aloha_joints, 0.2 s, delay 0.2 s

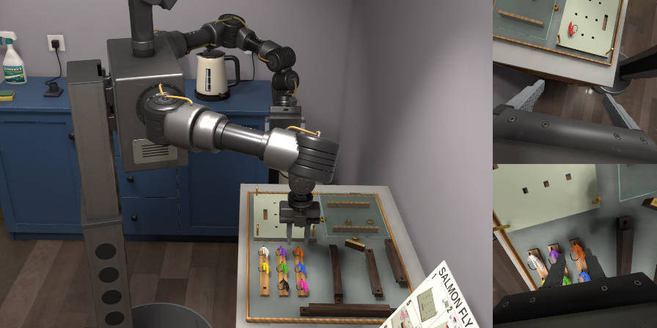R joints 90 44 -117 119 -66 -13 89, 419 -301 883, 1 0 -100, 96 -29 1, 36. L joints 93 33 -106 95 -56 19 50, 527 148 973, -12 -43 -90, -96 27 0, 110. Torso joints 794. Base. Camera -81 -1517 1850, 24 84 -48, 96 -26 1
[1.625, 0.579, -1.849, 1.660, -0.973, 0.333, 0.871, 1.00, 1.570, 0.774, -2.040, 2.081, -1.153, -0.230, 1.554, 0.33, 0.794, 0.000, 0.000, 0.000]

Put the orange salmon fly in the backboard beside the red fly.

[1.626, 0.579, -1.849, 1.660, -0.973, 0.333, 0.871, 1.00, 1.573, 0.800, -2.044, 2.087, -1.154, -0.231, 1.534, 0.33, 0.794, 0.000, 0.000, 0.000]
